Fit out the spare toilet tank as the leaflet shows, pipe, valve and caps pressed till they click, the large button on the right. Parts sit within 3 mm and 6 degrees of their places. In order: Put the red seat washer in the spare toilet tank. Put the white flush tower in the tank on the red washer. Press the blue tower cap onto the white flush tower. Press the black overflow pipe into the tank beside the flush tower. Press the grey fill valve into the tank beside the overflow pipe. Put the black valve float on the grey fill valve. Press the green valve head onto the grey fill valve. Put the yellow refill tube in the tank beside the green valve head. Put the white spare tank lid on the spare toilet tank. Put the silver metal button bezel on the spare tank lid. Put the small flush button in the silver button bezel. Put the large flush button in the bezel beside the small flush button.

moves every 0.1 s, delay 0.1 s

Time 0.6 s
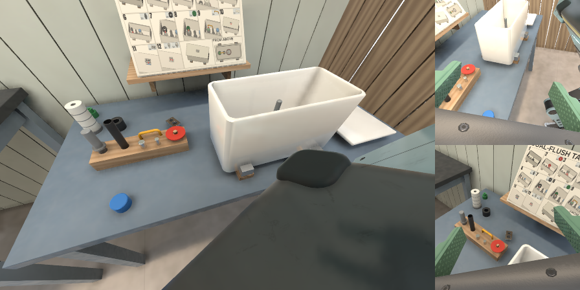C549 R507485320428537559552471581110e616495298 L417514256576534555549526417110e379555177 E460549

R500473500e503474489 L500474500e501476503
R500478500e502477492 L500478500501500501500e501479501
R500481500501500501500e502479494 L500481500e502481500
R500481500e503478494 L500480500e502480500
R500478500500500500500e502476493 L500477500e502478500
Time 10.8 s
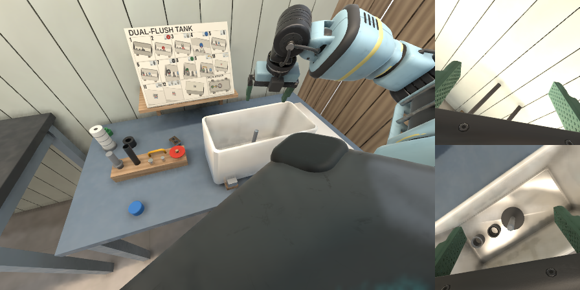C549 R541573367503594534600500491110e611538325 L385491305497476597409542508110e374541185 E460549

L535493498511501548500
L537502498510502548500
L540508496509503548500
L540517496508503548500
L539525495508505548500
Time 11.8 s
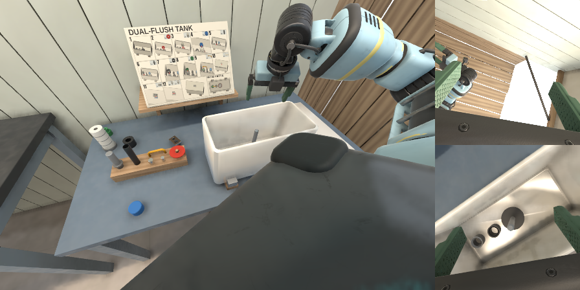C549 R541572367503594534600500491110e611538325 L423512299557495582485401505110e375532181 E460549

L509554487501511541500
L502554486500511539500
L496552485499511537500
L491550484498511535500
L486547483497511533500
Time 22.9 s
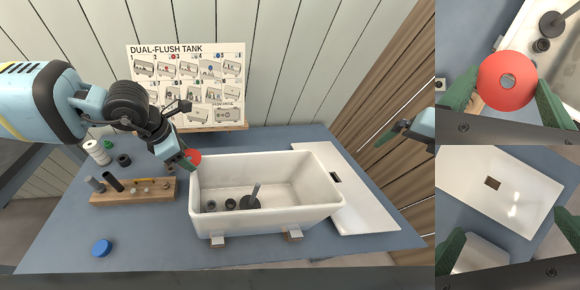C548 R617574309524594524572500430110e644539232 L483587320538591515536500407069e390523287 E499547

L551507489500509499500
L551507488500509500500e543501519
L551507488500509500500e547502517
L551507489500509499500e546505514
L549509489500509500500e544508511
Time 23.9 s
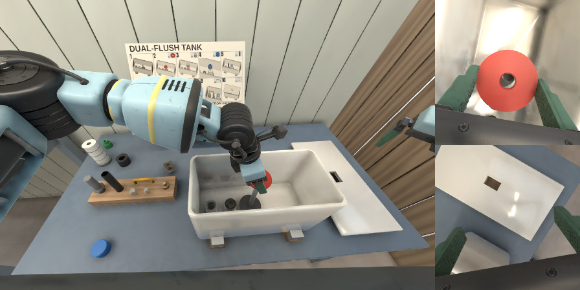C548 R617573309524594525572500430110e644538232 L531597308541591503507500400069e433529302 E499547

hold
hold
hold
Le504487498
Le509473495
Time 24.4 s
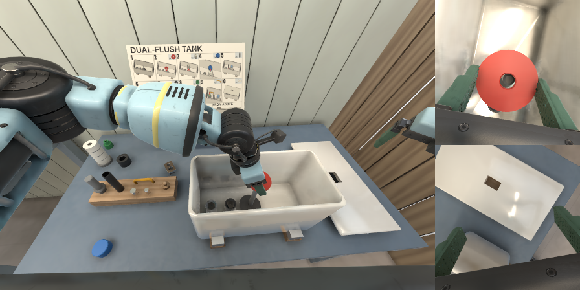C548 R617574309524594525572500430110e644539233 L531599309541591503507500400069e434530302 E499547

Le511468493
Re500499499 Le513469491
Le515471490
L499500501e514475490
Le512477490
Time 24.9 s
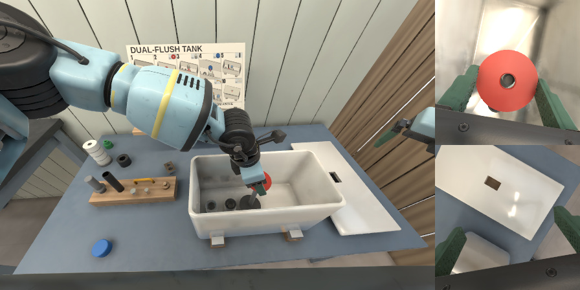C548 R617573309524594525572500430110e644539232 L531599308541591503506500400069e440515298 E499547

hold
Le503494497
hold
hold
L500501499
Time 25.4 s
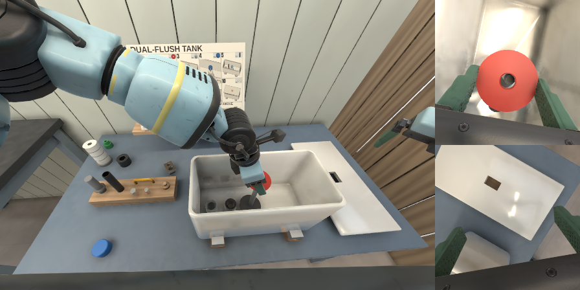C548 R617573309524594525572500430110e644539232 L531599309541591503506500400069e444508295 E499547

L501506498500499500500
L502512496499499500500
L502514497
L500515499
L500522499
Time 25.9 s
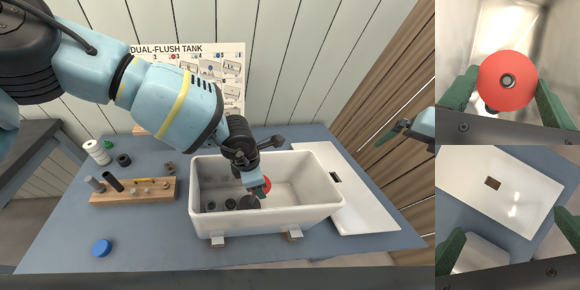C548 R617573309524594525572500430110e644539232 L531603308541591502507499400069e446510295 E499547

L500531499
L500537500498500500500
L500538499497500500500
L500538499496500500500
L500538499496500499500
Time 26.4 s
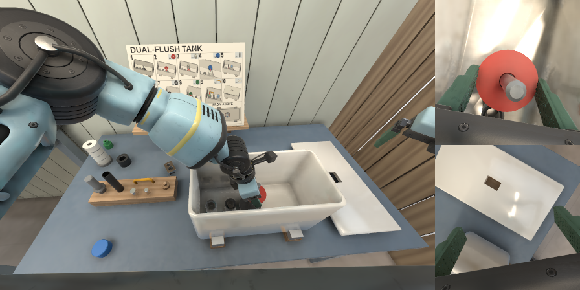C548 R617573309524594525572500430110e644539232 L531620307541591500507496400069e451521299 E499547

L500536499e501534506
L500531499499500500500e497534505
L500523499e496527503
L500515498e497519502
L500507498
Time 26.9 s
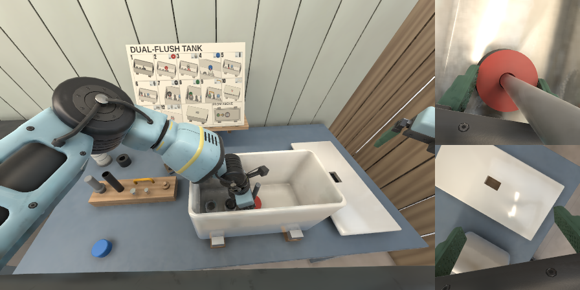C548 R617573309524594525572500430110e644539232 L531638308541591496507493401069e450539302 E499547

hold
hold
hold
L500500498499500500515
hold
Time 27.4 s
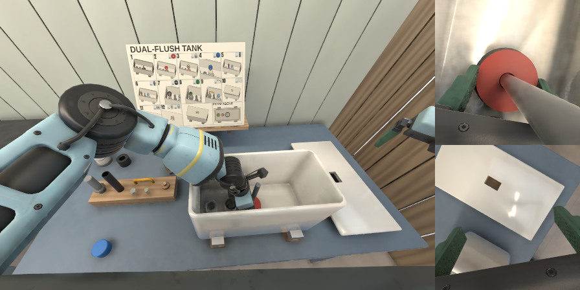C548 R617573309524594525572500430110e644539232 L531639308541591497508493401069e450540302 E499547

L500501500
hold
L500499503
L500487503
L501473501
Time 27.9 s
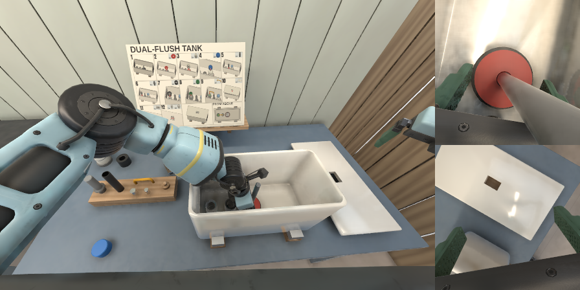C548 R617573309524594525572500430110e644539232 L531639307541591496508492401084e450540302 E499547

L500460500502500500500
L500453500504500500500
L500448501505500501500
L499447501504500501500e492459490
L496447502502499500500e485463490
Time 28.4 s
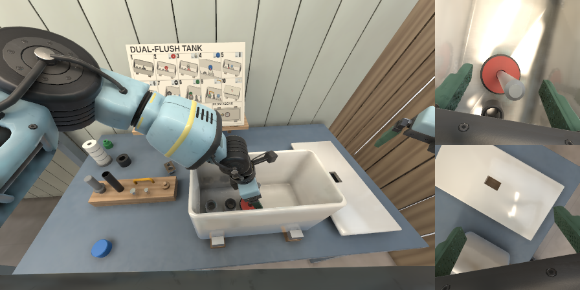C548 R617573309524594525572500430110e644539232 L531611307540591502508499400084e445518299 E499547

L490449503500498500500
L477455508500494500500
L465463512500491500495
L457469514500489500500
L454473514499488500500
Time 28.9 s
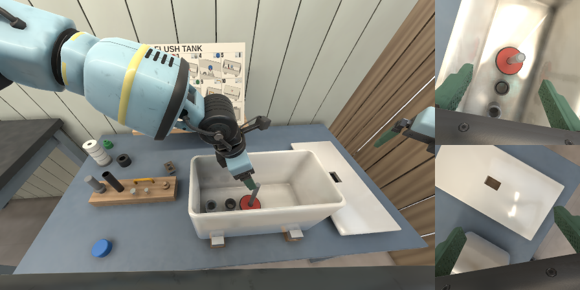C548 R617573309524594525572500430110e644539232 L519590312540591508518500402079e432506294 E499547

L453478515499487500500
L452482515500487500500
L450486516500487501500e452506486
L448491516500486501500e450515487
L447498516500486500500e452518485
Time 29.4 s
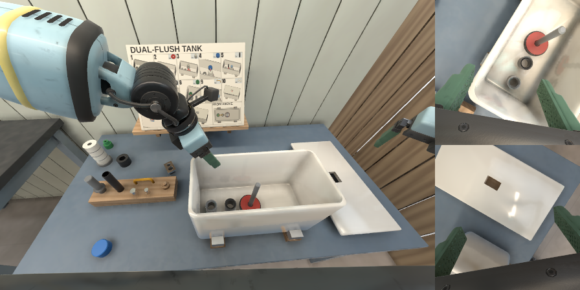C548 R617573309524594525572500430110e644539232 L489579321537591518545500411079e402503284 E499547

L447500517500486500500e458517483
L447504516500486501500e463516482
L448506516500486501500e465520482
L448509516500486501500e468521482
L447511517500486500500e472516480
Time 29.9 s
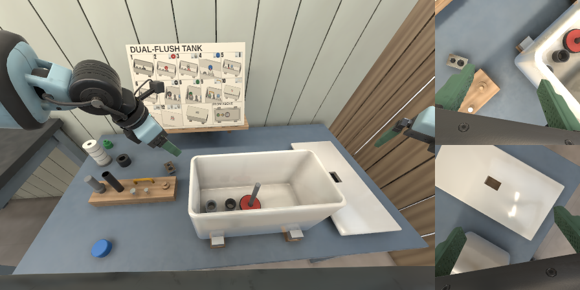C548 R617573309524594525572500430110e644538232 L463580329532591526565500424079e384511277 E499547

L448511516500486500500e475518481
L449513515500487501500e476523482
L449515515500487501500e480520483
L448515516501486500500e484514483
L449515516501486500500
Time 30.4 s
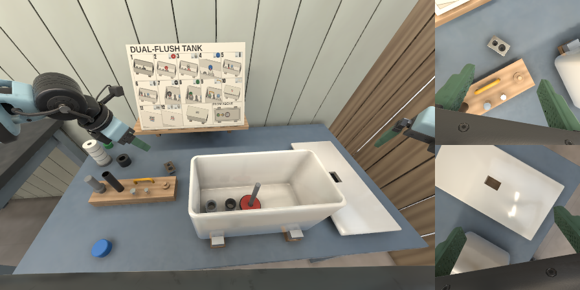C548 R617573309524594525572500430110e644539232 L435588339524591534582500443079e370523266 E499547

L449516515500486501500
L449515515500487501500
L449516515500487500500e490518490
L448517515500486500500e493515492
L448516515501486501500
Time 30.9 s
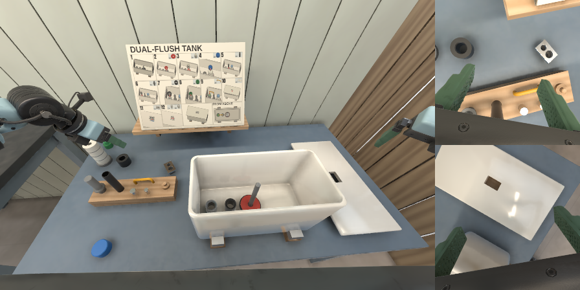C548 R617573309524594525572500430110e644539232 L406596347515591539594499466079e364530259 E499547

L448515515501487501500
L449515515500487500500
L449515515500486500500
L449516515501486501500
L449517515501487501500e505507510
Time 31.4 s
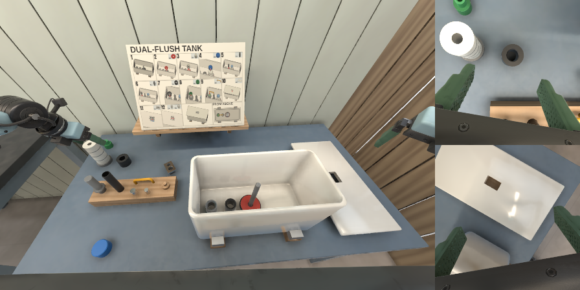C548 R617573309524594525572500430110e644539232 L375606357503591542600500494079e363537260 E499547

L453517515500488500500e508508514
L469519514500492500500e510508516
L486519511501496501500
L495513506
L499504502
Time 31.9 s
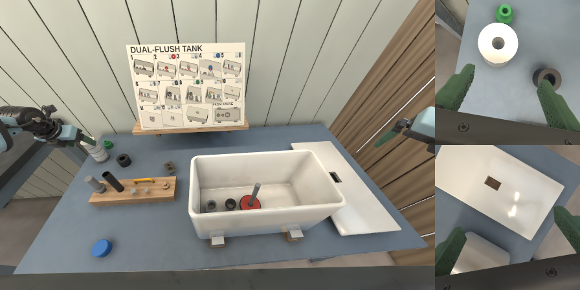C548 R617573309524594525572500430110e644539232 L360615363497591542600500507079e367540266 E499547

hold
hold
L492499492500498500500
L481497483500495500500
L472496475500493500500
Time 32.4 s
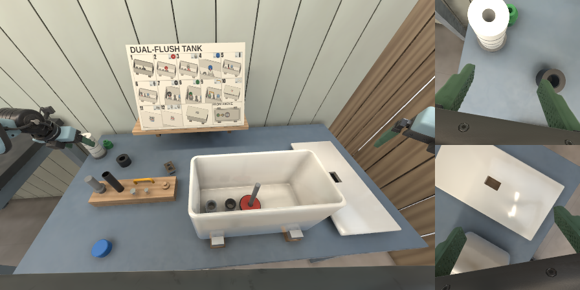C548 R617573309524594525572500430110e644539232 L356615360495591542599500511079e365541263 E499547

L467495469500491500500
L463495467500490500500
L463495467499491500500
L464495466499491500500
L463495466500491500500
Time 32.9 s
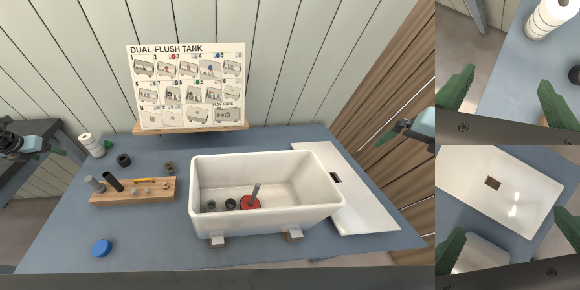C548 R617573309524594525572500430110e644539232 L339612344489591541597500526079e358541251 E499547

L463495467500490500500
L463495467500490500500
L464495467500491500500
L464495467500491500500
L464495467500490500500
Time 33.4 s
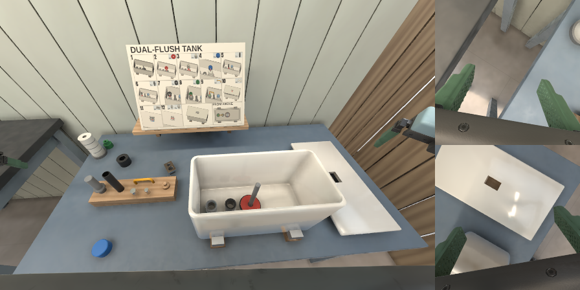C548 R617573309524594525572500430110e644539232 L318609326482591538590500543079e354543235 E499547

L465495469500491501500
L473496475499493501500
L481497483500495500500
L490499492
L497500497
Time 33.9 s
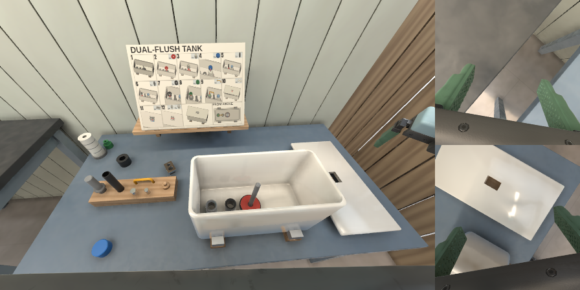C548 R617573309524594525572500430110e644539233 L303607312477591536584500555079e353545226 E499547

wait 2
B500500499
B503498490
B507494474
B511489457
B514486444
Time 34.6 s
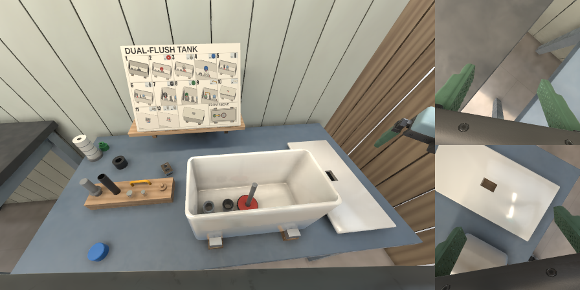C547 R617573309524594525572500430110e645539233 L303608313477591536584499554079e353545227 E499547

B515485439
B515486441
B513488449
B509491462
B505495480
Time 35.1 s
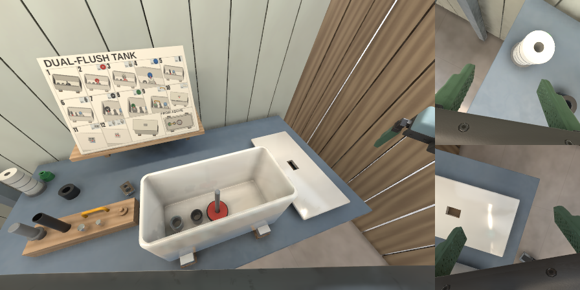C548 R617573309524594525572500430110e644539232 L303607312477591536584500554079e352545226 E499547

L499500498500500500500
hold
hold
hold
hold
